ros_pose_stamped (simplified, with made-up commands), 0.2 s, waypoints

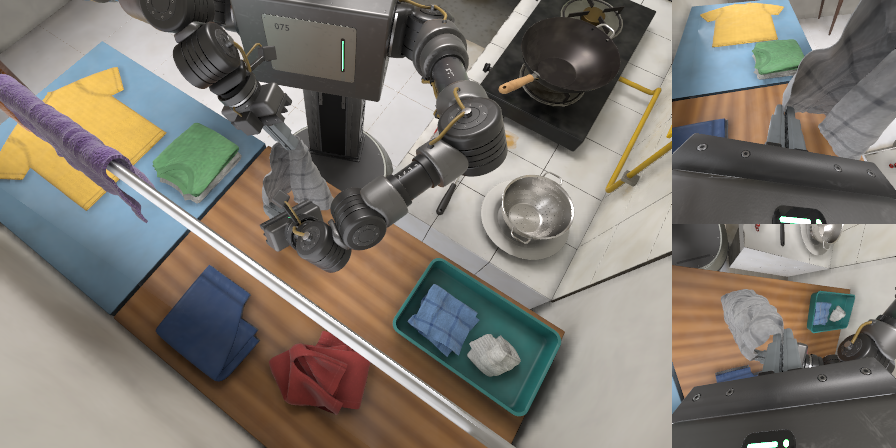R 445 41 1114, 5 52 -85, 6 85 52, 2. L 531 8 977, -46 -68 -57, -73 65 -19, 2. Base. Camera 841 224 1751, -37 -9 -93, -22 98 -1
right_pose: {position: {x: 0.4452, y: 0.0413, z: 1.1137}, orientation: {x: 0.033, y: 0.962, z: 0.270, w: 0.014}}
right_gripper: {position: 0.0017}
left_pose: {position: {x: 0.5314, y: 0.0081, z: 0.9772}, orientation: {x: 0.323, y: -0.825, z: 0.263, w: 0.382}}
left_gripper: {position: 0.0018}
base: {forward: 0.0000, left: 0.0000, turn_left: 0.000}

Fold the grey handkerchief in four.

right_pose: {position: {x: 0.4387, y: 0.0413, z: 1.1080}, orientation: {x: 0.025, y: 0.964, z: 0.265, w: 0.010}}
right_gripper: {position: 0.0000}
left_pose: {position: {x: 0.5406, y: -0.0002, z: 0.9905}, orientation: {x: 0.299, y: -0.864, z: 0.241, w: 0.325}}
left_gripper: {position: 0.0000}
base: {forward: 0.0001, left: 0.0000, turn_left: 0.000}
